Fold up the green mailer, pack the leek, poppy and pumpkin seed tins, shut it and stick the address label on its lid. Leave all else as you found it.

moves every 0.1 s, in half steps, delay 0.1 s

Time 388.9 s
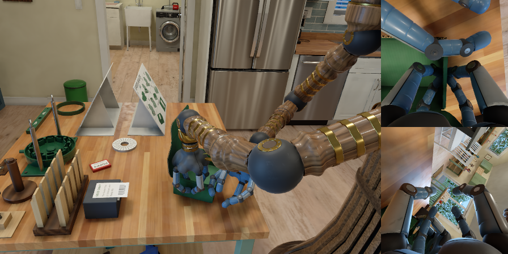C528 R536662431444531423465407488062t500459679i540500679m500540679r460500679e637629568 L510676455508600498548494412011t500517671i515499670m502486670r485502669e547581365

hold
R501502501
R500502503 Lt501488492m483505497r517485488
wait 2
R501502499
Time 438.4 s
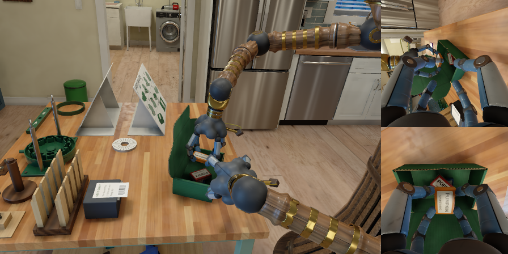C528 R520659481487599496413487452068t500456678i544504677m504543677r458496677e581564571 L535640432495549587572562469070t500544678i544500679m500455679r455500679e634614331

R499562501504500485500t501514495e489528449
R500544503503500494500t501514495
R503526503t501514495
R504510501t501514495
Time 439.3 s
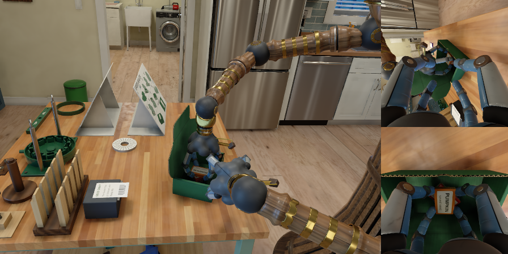C528 R520674481500600500412500452068t500456678i544504677m504543677r458496677e579571561 L534640432495549587572562469070t500544678i544500679m500455679r455500679e634614331

Rt500499500i501500500m500501500r499501500
Rt500498500i502499500m499502500r498501500
Rt500498500i502498500m499502500r497502500
R501500501t500497500i502498500m499503500r497502500
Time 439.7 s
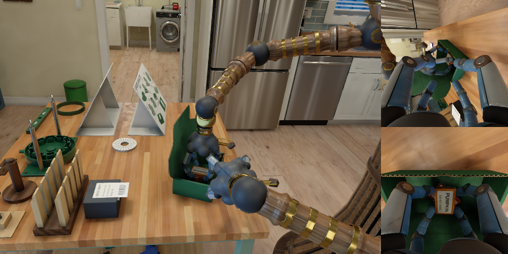C528 R520674481500600500412500452071t500454678i545506677m505544677r457495677e579571561 L535640432495549587572562469070t500544678i544500679m500455679r455500679e634614331

Rt500491500i509497501m497510501r489503501
Rt500490500i511495501m496510501r487504501
Rt500494500i508496501r491503501
hold
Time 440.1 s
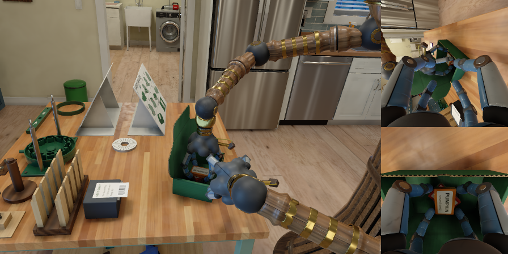C528 R519675481500600500412500452087t500446678i553502678m502552678r448498678e579571561 L534640432495549587572562469070t500544678i544500679m500455679r455500679e634614331

hold
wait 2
R503498503
R504498504
hold
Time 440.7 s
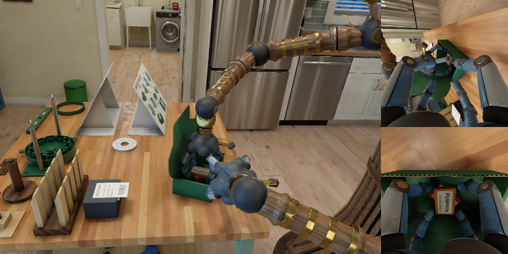C528 R520674482500600500412500452092t500444678i556500679m501556679r444499678e579571561 L534640432495549587572562469070t500544678i544500679m500455679r455500679e634614331

hold
R501498501
hold
R503490503499500501500t500501500i498500500m499498500r502501500 L496496501t500498500i497500500m500503500r502500500
R506456503497500511500t500507500i492500500m499492500r507501500 L459490504497504500500t500493500i491500500m500509500r508500500
R507420504493500521500t500511500i488500500m500489500r511500500e508460554 L419482509494506500500t500489500i488500500m500513500r512500500
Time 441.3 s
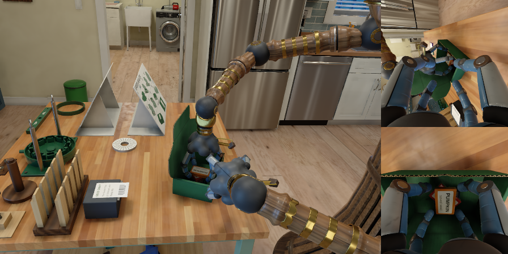C528 R520674482500600500412500452092t500444678i556500679m500555679r444500678e579571562 L534640432495549587572562469069t500544678i544500679m500456679r455500679e634614331

R513406513485502525500t500511500i488500500m500489500r511500500e519458577 L399478514493508501500t500489500i488500499m500512499r512500500
R518414524481504524500t500511500i488500500m500489500r511500500e534468592 L397478514493508501500t500496501i494500500m500506500r505500500
R528440543477506519500t500510500i488500500m500489500r511500500 L398478513493506501500t500496501i496500500m500504500r505500500
R534464559473510512500t500511500i488500500m500489500r511500500 L397476511493506501500t500497499i496500498m500505498r505500498e388436545
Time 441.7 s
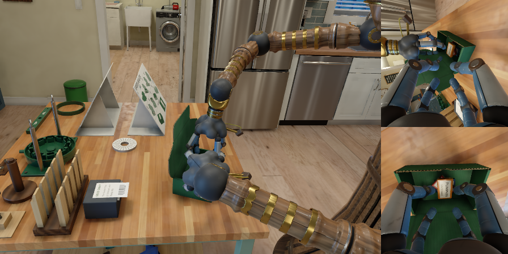C528 R521656484482598492413480454067t500457678i543500679m500543679r456500678e584563579 L514636433502552585570560462045t500533679i532500679m500468679r467500679e610604335

R540480567469510508500t500510500i495500500m500490500r511500500 L398476513493506501500t500491496i487500494m500514494r514500494e389432552
R540484570466510508500t500504500i495500500m500495500r504500500 L405478511491504503500t500499500i499500500m500501500r501500500e400436558
R540488570467510507500t500503500i496500500m500496500r504500500 L440486508494502503500t500501501i503500502m500497502
R540486570467510507500i495500499m500496499r503500499 Lm500493503
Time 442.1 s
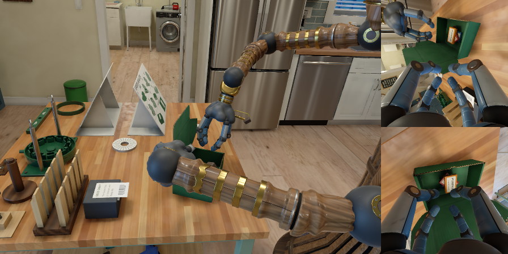C528 R529649499471591470413462469043t500469678i533500679m500532679r468500678e610570609 L490631436507557582568558454033t500528678i525500677m500476677r475500677e585588348

R541486566467510507500t500506497i489500495m500490495r510500496e623546576
R541486566467510507500t500499500i498500499m500499499r501500500e623538564
R537488567469510508500t500504499i493500498m500494498r506500498e625534554
R530488568469510508500t500507498i490500496m500490496r510500496
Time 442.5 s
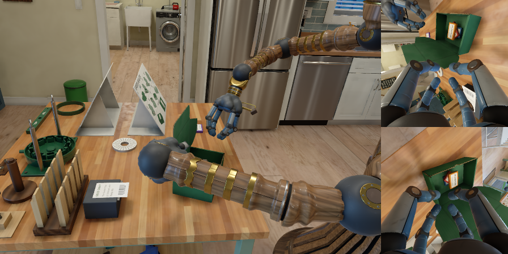C528 R537646511465581454413453484033t500472677i525500676m500525676r474500676e631577621 L489631436506557582567558454040t500530679i529500679m500470679r471500678e586589348

R514480572467508507500t500499501i504500502m500504502r497500502
R495470572469504508500t500496502i508500503
R462462562477502508500
R436458548484498507500m500504502 L501498499
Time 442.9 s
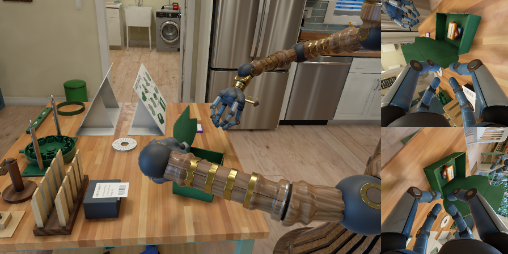C528 R539641526457566439416446501034t500472678i525500677m500526677r474500677e655583628 L489631436506557582568558455040t500530679i530500679m500470679r471500679e585589348

R422458537489494505500
R423460530491494506500e449506482
R454474516
R487488504499500501500
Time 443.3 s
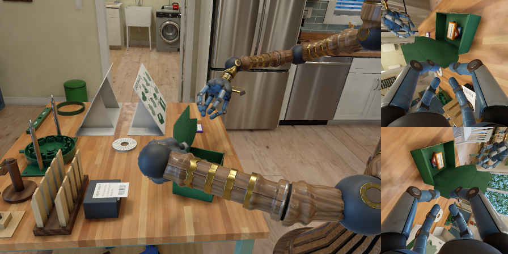C528 R523632535456558431418443504040t500470679i529500678m500530679r470500679e650585626 L489631436506557582568558455040t500530679i530500679m500470679r471500679e585589348

R503496500
hold
hold
hold
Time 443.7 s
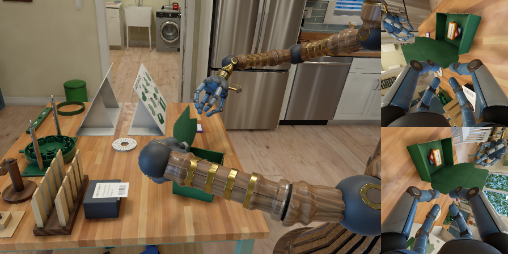C528 R522631536456557431418442504040t500470679i529500678m500530679r470500679e649585626 L489631436506557582567558454040t500530679i530500679m500470679r471500679e586589347

R500500497
R501500496
hold
hold
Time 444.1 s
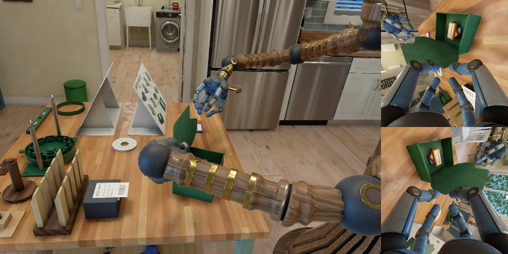C528 R521631536456557431418442504040t500470679i529500678m500530679r470500679e649585626 L489631436506557582568558455040t500530679i530500679m500470679r471500679e585589348

hold
R493512484 L504512518
R482524467 L505524537
R478530460500502500500 L504530544
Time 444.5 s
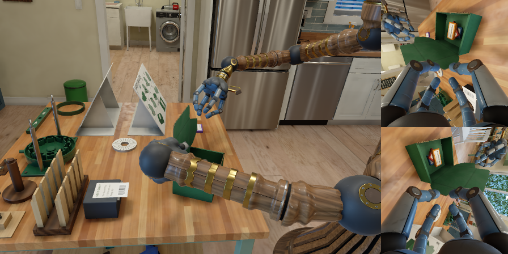C528 R519634532456557431418442504040t500470679i529500678m500530679r470500679e646587624 L490634440506558582567558454040t500530679i530500679m500470679r471500679e585590350

R478528463e466510480 L504528541
R481528463501502501500e466508480 L506528541
R484524466501502501500e469512480 L505526540500500500500
R492514477e479510487 L505516526
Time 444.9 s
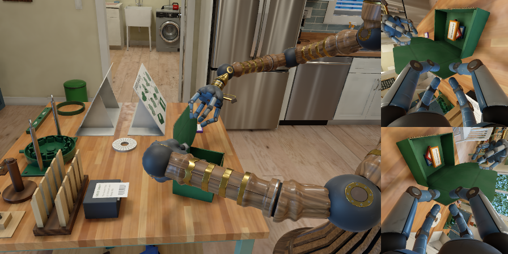C528 R514640524455557432419442505040t500470679i529500679m500530679r470500679e639589619 L490641449506557582568558454040t500530679i530500679m500470679r471500679e584594355

Re489502494
hold
hold
hold
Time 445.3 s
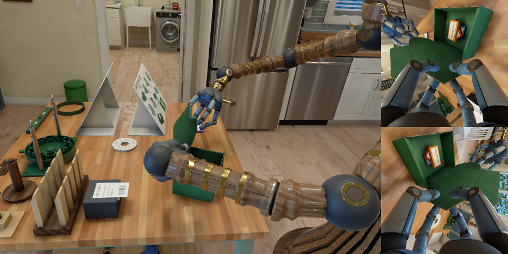C528 R514641523455557432419442505040t500470679i529500679m500530679r470500679e638589619 L490641450506557582568558454040t500530679i530500679m500470679r471500679e584594355

hold
R500498500
L503496500
hold
hold
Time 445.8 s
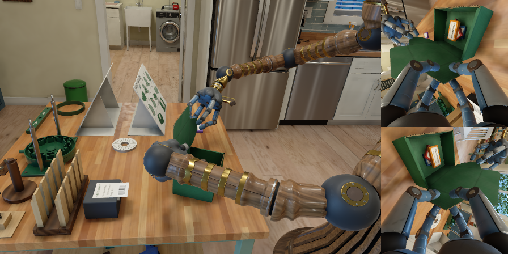C528 R514641523455557432419442505040t500470679i529500679m500530679r470500679e638589619 L490641450506557582568558454040t500530679i530500679m500470679r471500679e584594355

hold
Rt500505500i496500500m500495500r505500500 Lt500495500i495500500m500505500r504500500
hold
Rt500505500i496500500m500495500r505500500 Lt500495500m500505500r505500500
Rt500505500i495500500m500494500r505500500 Lt500495500i495500500m500505500r505500500
